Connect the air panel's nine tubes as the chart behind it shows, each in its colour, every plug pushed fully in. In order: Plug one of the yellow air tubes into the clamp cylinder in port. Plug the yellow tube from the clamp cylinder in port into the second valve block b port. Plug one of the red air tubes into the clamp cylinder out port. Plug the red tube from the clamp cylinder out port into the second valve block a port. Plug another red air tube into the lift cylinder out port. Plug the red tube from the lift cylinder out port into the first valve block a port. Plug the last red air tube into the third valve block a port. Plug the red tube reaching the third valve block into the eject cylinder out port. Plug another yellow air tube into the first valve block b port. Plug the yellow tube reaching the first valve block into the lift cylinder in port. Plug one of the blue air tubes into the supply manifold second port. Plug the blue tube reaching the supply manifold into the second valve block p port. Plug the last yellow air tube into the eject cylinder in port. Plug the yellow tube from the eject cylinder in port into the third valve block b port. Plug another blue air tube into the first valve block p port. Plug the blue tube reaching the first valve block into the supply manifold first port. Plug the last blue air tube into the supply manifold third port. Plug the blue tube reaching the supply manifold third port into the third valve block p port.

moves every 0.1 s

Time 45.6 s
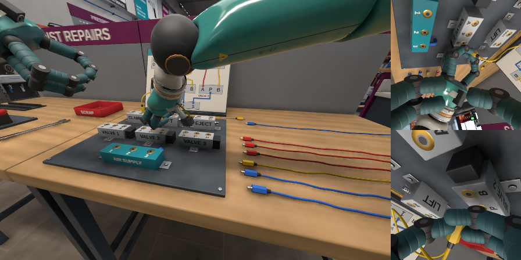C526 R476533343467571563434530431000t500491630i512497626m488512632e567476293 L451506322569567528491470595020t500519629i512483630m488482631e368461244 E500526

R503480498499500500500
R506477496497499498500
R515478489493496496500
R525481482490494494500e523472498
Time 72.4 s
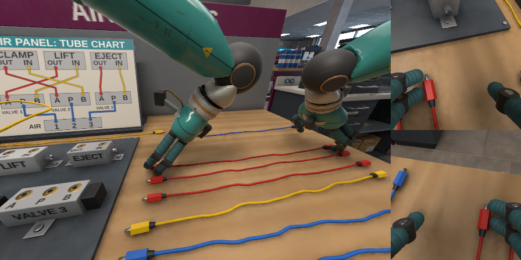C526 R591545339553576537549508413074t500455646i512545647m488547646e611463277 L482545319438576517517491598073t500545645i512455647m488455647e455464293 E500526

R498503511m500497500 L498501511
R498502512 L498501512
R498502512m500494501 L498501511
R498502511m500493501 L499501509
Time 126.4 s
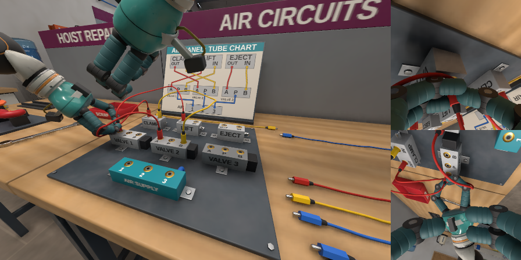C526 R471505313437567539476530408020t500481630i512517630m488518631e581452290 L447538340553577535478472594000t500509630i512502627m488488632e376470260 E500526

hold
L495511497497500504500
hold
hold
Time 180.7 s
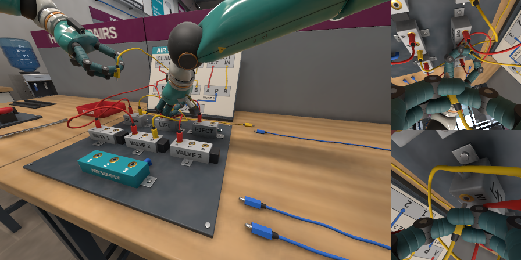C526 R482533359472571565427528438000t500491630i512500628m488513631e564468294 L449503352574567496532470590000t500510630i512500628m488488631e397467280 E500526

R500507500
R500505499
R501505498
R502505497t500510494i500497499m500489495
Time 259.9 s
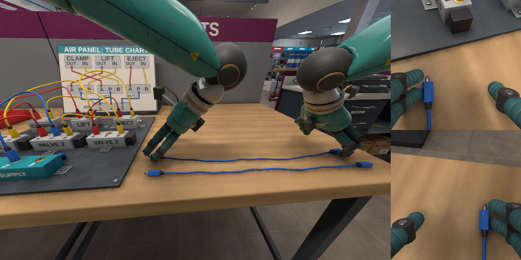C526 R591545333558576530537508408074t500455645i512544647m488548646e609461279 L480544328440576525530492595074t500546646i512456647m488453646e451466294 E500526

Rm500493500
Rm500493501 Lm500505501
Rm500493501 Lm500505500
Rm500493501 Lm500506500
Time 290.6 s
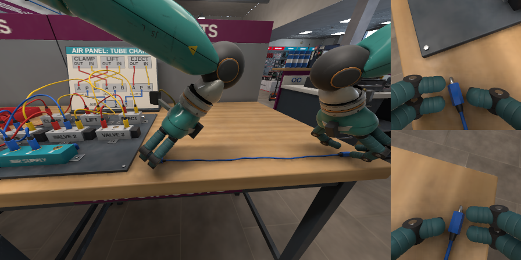C526 R597547322558580512538486409020t500481630i512518630m488518631e613461276 L479546317441580506529514595020t500519629i512482631m488482630e449466294 E500526

R500508500 L500508500
R500508500 L499507500
L500505500
hold
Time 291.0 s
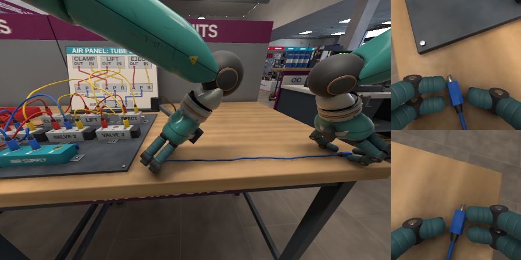C526 R597550323558580512538486409020t500481630i512518630m488519630e612462276 L479549317441580506529514595020t500519629i512482631m488482630e450468294 E500526

hold
Rt500504500i500496500m500496501 L500500500t500496500i500504500m500503501
R499501500t500505500i500495500 Li500505500m500504501
Rm500496501 L501500501t500496500i500505500m500504501
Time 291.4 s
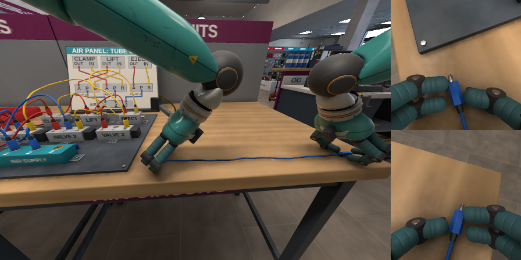C526 R597550323558580512538485409016t500484630i512515630m488518630e612462276 L479549317441581506529515595016t500516629i512485631m488483630e449468294 E500526

Rt500503500i500495500m500495500 Lt500497500i500505500m500505500
Rt500503500i500495500m500495500 L500501501t500497500i500505500m500505500
Rt500503500i500495500m500495500 Lt500497500i500505500m500505500
Rt500504499i500495500m500495500 Lt500497500i500505500m500504501
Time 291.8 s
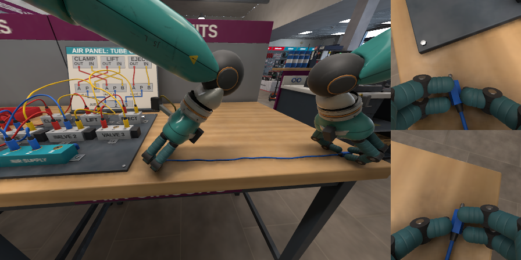C526 R597550323558580512538485409006t500488630i512509630m488514630e612462276 L479549317441581506529514595006t500513630i512491631m488488630e449468294 E500526

Ri500495500 Lt500501500i500505500m500504501
Rt500504500i500496500m500496501 L500501501t500500499i500500499m500500501
R500501500t500502498i500498499m500498499 L500500501t500494496i500503498m500505498
R500498500t500508494i500495496m500492496 L500499501t500487492i500508494m500509494
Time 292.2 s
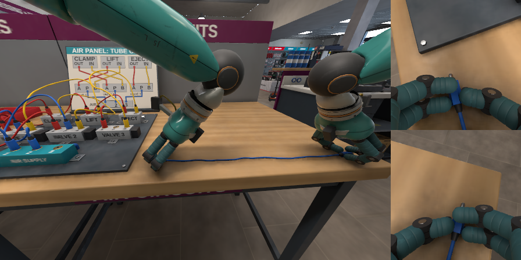C526 R597549322558581512538486409002t500490630i512505630m488513630e612462276 L479549317441581506529514595003t500512629i512494629m488488631e449468294 E500526

R500495501500500501500t500514489i500491493m500487493 L500496501t500484489i500512493m500514492
R499489501500500503500t500513490m500487492 L499492500t500487491i500507496m500514492
R498484500498500507500t500510493i500495498m500488494 L500489500500501499500t500490494i500503499m500513493
R496480499496499515500t500506496i500499500m500490495 L502488500500501495500t500494496i500500501m500511495
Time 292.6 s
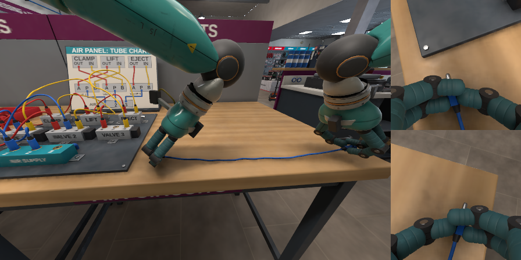C526 R596545323554584511539487409000t500491628i512500627m488513630e614459274 L479546317441581506530514594000t500510629i512500626m488487631e448466294 E500526

R493478500495499521500t500505497i500500501m500491496 L503486500499500490500t500494497i500499501m500510495
R491477500494499525500t500506496i500499500m500490495 L504485500498500486500
R488477502494500526500t500508495i500498499m500489494 L506484501497501483500
R480478506497503523500t500510494i500496498m500487494 L506483501497501481500t500492495i500502499m500512494
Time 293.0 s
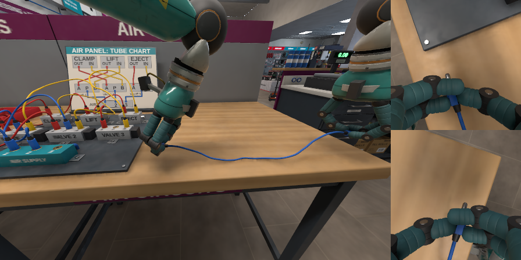C526 R590534323517598503543495410000t500491629i512500627m488513631e622453265 L482539317462592504534510594000t500510629i512500627m488488631e438461294 E500526

R472480510501506519500 L505484501497501481500t500491493i500503498m500513493
R465481515504510515500t500511494i500495498m500486493 L503484502497501481500t500490493
R459481518505513512500t500507496i500498499m500489494e490495511 L501482505497501481500t500493496i500501500m500511495
R456481519505514511500t500506496i500499499e487494514 L494481510498501483500t500494497i500499501m500510495
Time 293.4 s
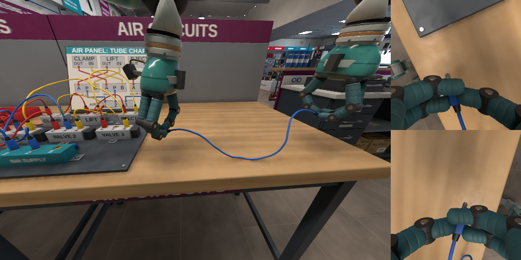C526 R574525330496600507528508404000t500491630i512500628m488513631e621452266 L483531319489599500537504593000t500510629i512500627m488488631e423458292 E500526

R456482518506514511500 L487480515500500484500
R456481519506514511500 L483478518501500484500t500494496
R456480519506513511500t500507496i500498499 L480477520500500485500t500492495i500501499m500512494
R456482518506513511500t500509494i500497498m500487493 L479478520500500485500t500491493i500503498m500513492
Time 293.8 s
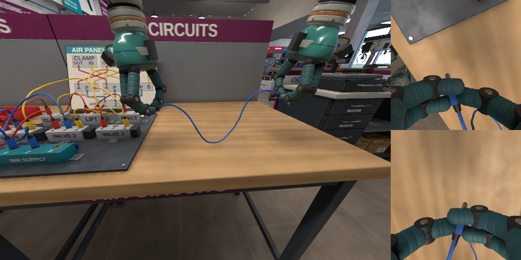C526 R554516338483597518505519402000t500491630i512500628m488513631e615450272 L476521327513599501537495593000t500510629i512500627m488488631e408457286 E500526

R456482519506514511500t500511493i500495497m500486492 L479478521501500485500t500490493
R456482518506514511500 L479478521501500486500t500490494m500514493
R456481518507514511500m500485492 L479478520501500485500t500493496i500501500m500512494
R457482518507514510500e479494513 L479478520501500485500
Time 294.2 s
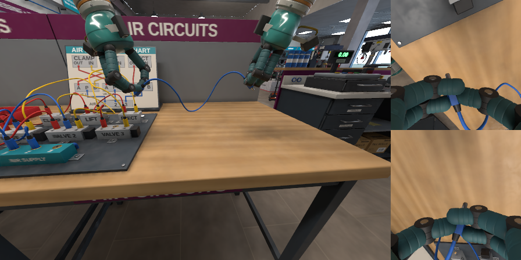C526 R534508346473591531480527406000t500491630i512500628m488513631e608449278 L468511336535594502535486593000t500510630i512500628m488488631e397458280 E500526

R456482519506514511500e476493513 L479479520501500485500
R456481519506513511500t500510494i500496497m500486492 L480478520501500485500
R456482518506513511500t500508495i500498498m500487493 L479479521500499486500
R456482518507514511500t500507496i500498499m500488494 L479479521500500486500
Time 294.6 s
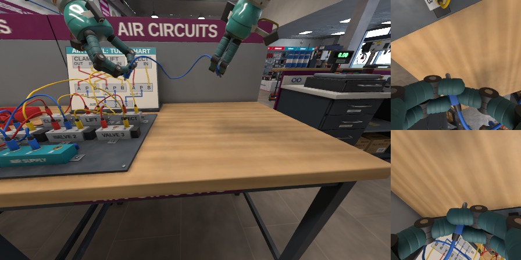C526 R515500355467583545457529414000t500491630i512500628m488513631e596448284 L459502345554584502530478593000t500510630i512500628m488488631e393460277 E500526

R456482518507514511500 L480479520501500485500
R456482518506514511500t500508495m500488493 L481479519501500485500
R459483517505513510500 L482480519501500486500
R468486513505510508500t500510494i500496497m500486492 L486485515501500489500
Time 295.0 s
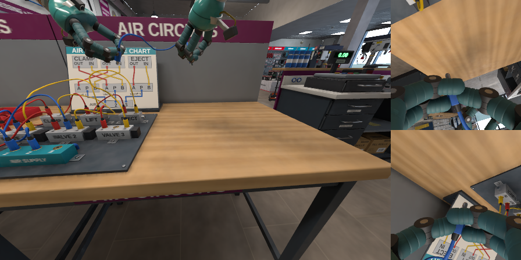C526 R496492362465573558437528427000t500491630i512500628m488513631e582447289 L451493353571570503525471592000t500510630i512500628m488488631e395463278 E500526

R479491509504507506500t500508495i500498498m500488493 L490491510500500493500
R490495505t500510494i500496497m500486492 L495495505
R496498501501501501500t500507496i500498498m500488493
L501499500501499500500
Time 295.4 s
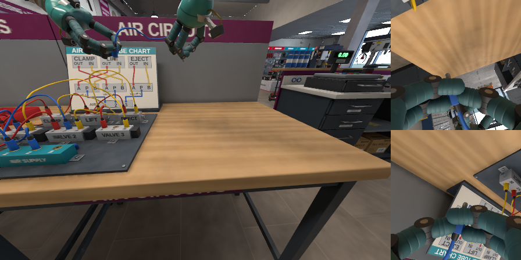C526 R492491364465571562433527431000t500491630i512500628m488513631e577447290 L449491355574567503524470592000t500510630i512500628m488488631e397463280 E500526

hold
L499500500500500500500
Rt500508495
Rt500507496
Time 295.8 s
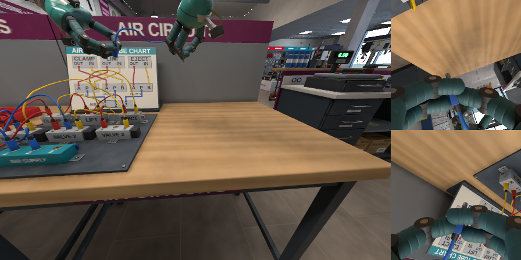C526 R492491364465570562433527431000t500491630i512500628m488513631e577447290 L449491355574567503523470592000t500510630i512500628m488488631e396463279 E500526

hold
hold
hold
B500500501
B498500510
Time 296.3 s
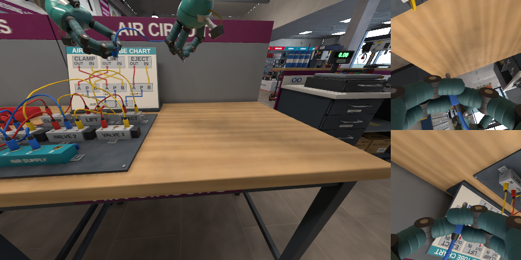C526 R492491364465570562433527431000t500491630i512500628m488513631e577447290 L450491355574567503523470592000t500510630i512500628m488488631e396463280 E500526

B495500526
B492501543
B490501556
R499499499 B489500562
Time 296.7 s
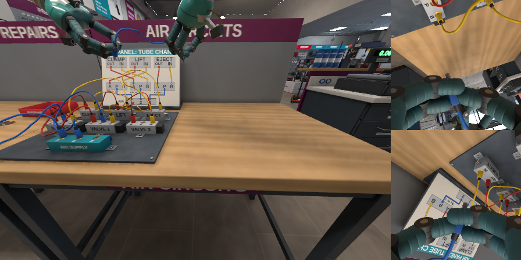C526 R492491364465571562433527431000t500491630i512500628m488513631e579447289 L449491355574567504523469592000t500510630i512500628m488488631e398463282 E500526

B489500561
B490501554
B492501542
B495500525
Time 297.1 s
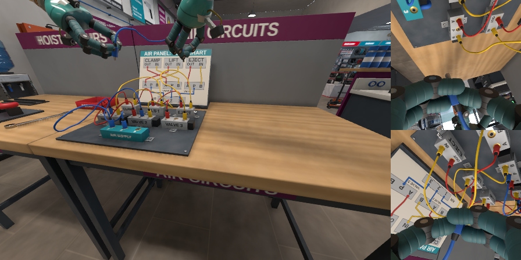C526 R492491364465570562433527431000t500491630i512500628m488513631e577447290 L449491355574567504523469592000t500510630i512500628m488488631e396463279 E500526

hold
hold
hold
hold
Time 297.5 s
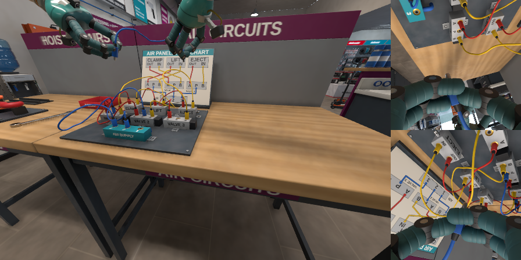C526 R492491364465570562433527431000t500491630i512500628m488513631e577447290 L450491355574567503523470592000t500510630i512500628m488488631e396463279 E500526

hold
hold
hold
hold
hold
